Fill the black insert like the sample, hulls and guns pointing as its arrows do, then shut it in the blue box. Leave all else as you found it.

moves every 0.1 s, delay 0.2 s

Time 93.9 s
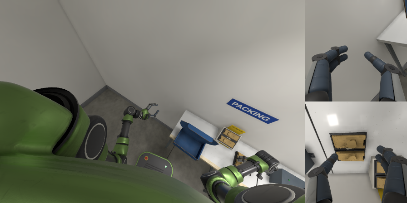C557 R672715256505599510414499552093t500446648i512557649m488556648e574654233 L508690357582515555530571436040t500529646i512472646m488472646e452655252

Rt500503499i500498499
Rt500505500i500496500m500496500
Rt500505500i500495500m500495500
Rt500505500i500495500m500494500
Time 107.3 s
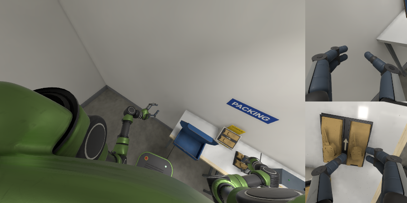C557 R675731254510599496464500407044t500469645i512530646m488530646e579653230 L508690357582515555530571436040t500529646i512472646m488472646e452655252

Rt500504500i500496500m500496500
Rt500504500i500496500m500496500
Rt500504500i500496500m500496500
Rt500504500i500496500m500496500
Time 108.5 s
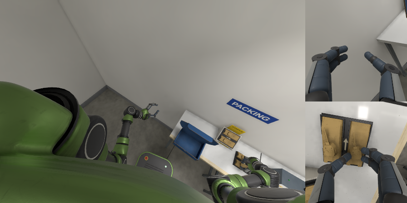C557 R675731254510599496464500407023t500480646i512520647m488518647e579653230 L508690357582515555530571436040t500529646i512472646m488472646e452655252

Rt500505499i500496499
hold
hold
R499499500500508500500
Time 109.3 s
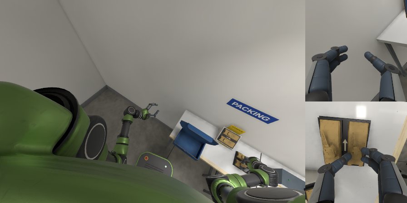C557 R674731254510599495454500411021t500481645i512520647m488518646e578653230 L508690357582515555530571436040t500529646i512472646m488472646e452655252

Rm500497499
R497499500
R497499500501500501500t500505498m500496499
R499500499503500504500
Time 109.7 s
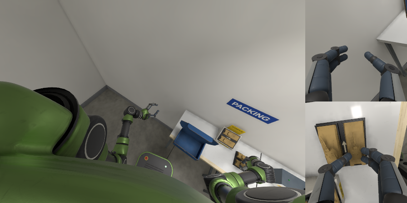C557 R674731255509599492440499420021t500481646i512520647m488518646e576654230 L508690357582515555530571436040t500529646i512472646m488472646e452655252

R501500498505500507500
R502500498507500509500
R502500498507500509500i500494498
R501500498506500508500
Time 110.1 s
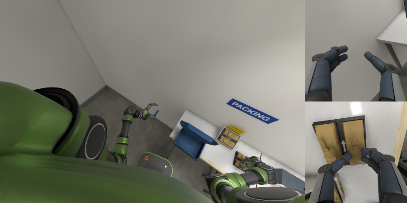C557 R674731255504600496440499420021t500481645i512520647m488518646e578653230 L508690357582515555530571436040t500529646i512472646m488472646e452655252

R501500498504500506500
hold
R499499499
hold
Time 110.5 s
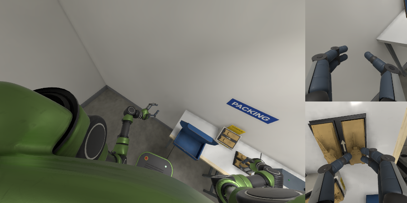C557 R675731254495600502440499420021t500481645i512519646m488518646e584652230 L508690357582515555530571436040t500529646i512472646m488472646e452655252

hold
Rt500503499i500498499m500498499
R499498499t500501500i500499500m500499500
Rt500498500i500502500m500502500
R499496500t500497500i500503500m500503500
R499490500t500496500i500504500m500504500
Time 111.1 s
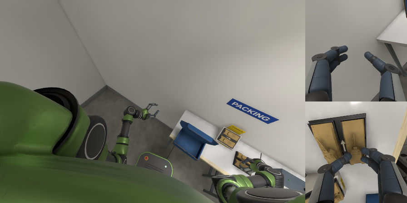C557 R675731254494600503440499420021t500481645i512520647m488518646e585651230 L508690357582515555530571436040t500529646i512472646m488472646e452655252

R500482501t500492500i500508500m500508500
R503478506499497498500t500490500i500508500m500510500
R508478513498494496500
R514484523496491494500
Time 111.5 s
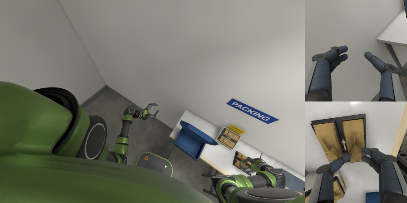C557 R675729255494600503440499420030t500476646i512524647m488522647e584652230 L508690357582515555530571436040t500529646i512472646m488472646e452655252

R519492529495489493500i500502500
R518499529495490493500
R515502524496491494500
R509502514
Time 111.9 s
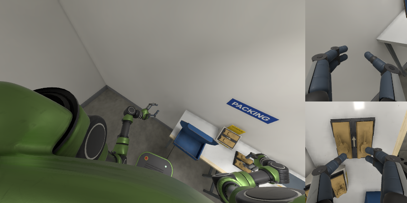C557 R679723261500600498448498415045t500468645i512530647m488530647e587651232 L508690357582515555530571436040t500529646i512472646m488472646e452655252

hold
hold
hold
hold
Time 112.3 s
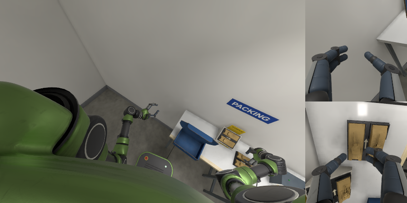C557 R684724267505600495455498411045t500468645i512530647m488530647e590649235 L508690357582515555530571436040t500529646i512472646m488472646e451655252

R498507499
R499515499
R499519499
R499517499
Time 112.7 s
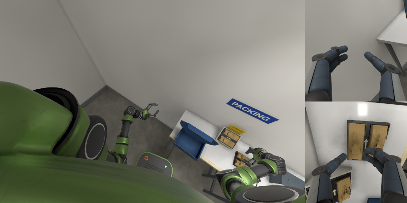C557 R684724267505600495455498411045t500468645i512530647m488530647e591649235 L508690357582515555530571436040t500529646i512472646m488472646e452655252

R499511499
hold
hold
hold
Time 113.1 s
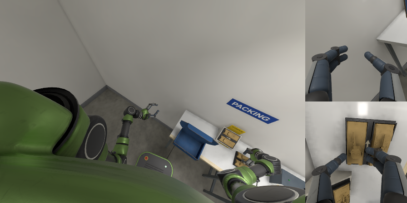C557 R684731267505600495455498411045t500468645i512530647m488530647e592648235 L508690357582515555530571436040t500529646i512472646m488472646e451655252

hold
Rt500505500i500495500m500495500
hold
Rt500505500i500495500m500495500
Rt500505500i500495500m500495500
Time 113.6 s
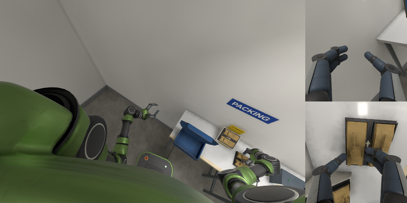C557 R684731267505600495455498411042t500470645i512529647m488528647e593648235 L508690357582515555530571436040t500529646i512472646m488472646e452655252

Rt500505500i500495500m500495500
Rt500505500i500495500m500495500
Rt500505500i500495500m500495500
Rt500505500i500495500m500495500
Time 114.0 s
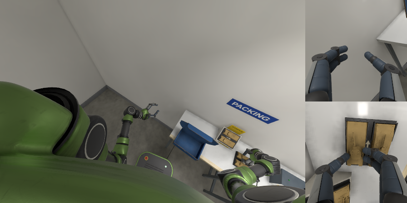C557 R684731267505600495455498411030t500476645i512523647m488522647e593648235 L508690357582515555530571436040t500529646i512472646m488472646e452655252

Rt500505500i500495500m500495500
Rt500499500i500499500m500495500
Rt500502499i500498499m500499499
Rt500505498i500496498m500498499
Rt500507498
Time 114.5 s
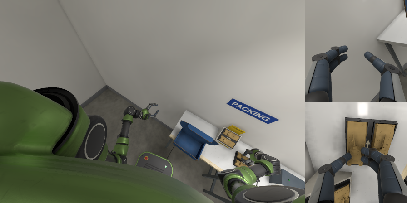C557 R684731267505600495455498411022t500480646i512520647m488518647e593648235 L508690357582515555530571436040t500529646i512472646m488472646e452655252

Rt500505498i500497499
Rt500504499
Ri500496499
hold
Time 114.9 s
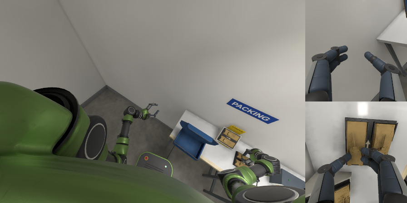C557 R684731267505600495455498411021t500481645i512520647m488518646e593648235 L508690357582515555530571436040t500529646i512472646m488472646e452655252

hold
R499499500500505499500
R498498500500510497500
R498498501500513496500
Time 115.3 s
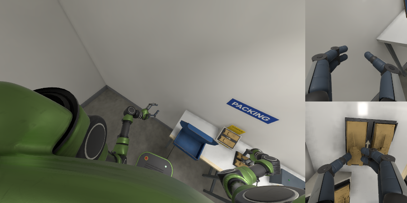C557 R684731267505600495454498411021t500480645i512520647m488518646e593648235 L508690357582515555530571436040t500529646i512472646m488472646e452655252

R498497501500513496500
R498497501500509496500
R497498501
hold
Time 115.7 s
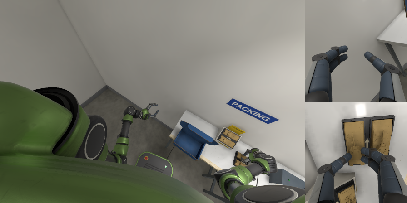C557 R684731268508599494442500419021t500481645i512520647m488518646e589650235 L508690357582515555530571436040t500529646i512472646m488472646e452655252

R498499500501500501500
R499499499503500504500
R500500498505500508500
R502500498506500509500
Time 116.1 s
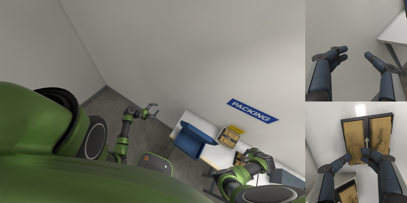C557 R683731268509599494440501420021t500481645i512519647m488518646e587650235 L508690357582515555530571436040t500529646i512472646m488472646e452655252

R502500498507500509500
R501500498506500508500
R500500498504500506500
Rm500497499
